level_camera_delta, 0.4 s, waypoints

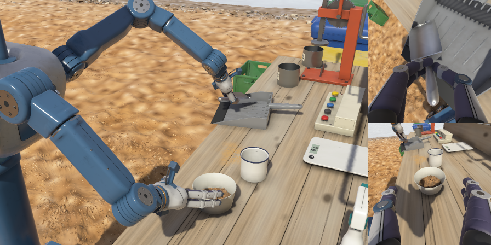R 3 642 822, 51 42 75, 83 0 -56, 126, tips 0 -76 146, 12 74 147, -12 74 147. L 169 700 1479, 32 83 47, 35 35 -87, 2, tips 0 12 145, 12 -1 143, -12 -13 147. Camera 768, -1 48 88, 100 3 0

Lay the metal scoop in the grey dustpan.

R500500500t500500500i500501500m500500500 L492524495501492500498t500495498i500490504m500514494
